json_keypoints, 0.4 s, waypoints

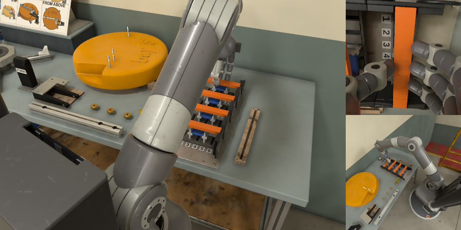R 695 153 83, 0 0 -100, 97 25 0, 18, tips 0 -22 175, 30 18 178, 0 18 178, -30 18 178. Base. Camera -173 -279 672, 62 47 -63, 60 -80 0
{"arm": {"points": [694.3, 152.7, 203.1, 676.4, 148.4, 83.1, 712.7, 157.9, 83.2], "thumb": [0.0, -22.5, 175.3], "index": [30.3, 18.5, 177.5], "middle": [0.0, 18.4, 177.8], "ring": [-30.3, 18.2, 177.7]}, "base": [0.0, 0.0, 0.000]}

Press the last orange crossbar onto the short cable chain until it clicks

{"arm": {"points": [695.9, 153.0, 196.9, 684.6, 150.7, 77.0, 706.6, 156.4, 76.9], "thumb": [0.0, -0.4, 166.0], "index": [30.3, 7.3, 173.6], "middle": [0.0, 6.7, 173.9], "ring": [-30.3, 6.6, 173.7]}}
